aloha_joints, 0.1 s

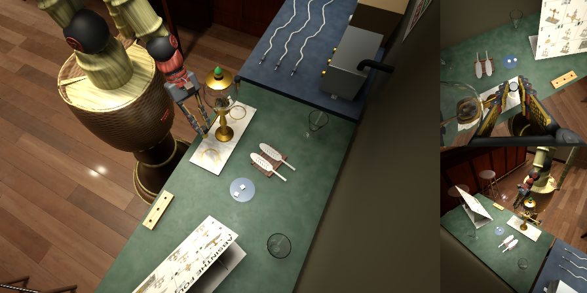R joints -1 -19 47 129 -107 16 -45, 423 -64 1119, 45 -26 -86, -49 -87 0, 22. Torso joints 403. Base. Camera 701 -433 1862, -23 39 -89, 91 40 -6
[-0.024, -0.325, 0.818, 2.257, -1.869, 0.283, -0.788, 0.17, 0.403, 0.000, 0.000, 0.000]

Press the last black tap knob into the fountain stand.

[-0.022, -0.341, 0.872, 2.228, -1.898, 0.283, -0.761, 0.00, 0.403, 0.000, 0.000, 0.000]
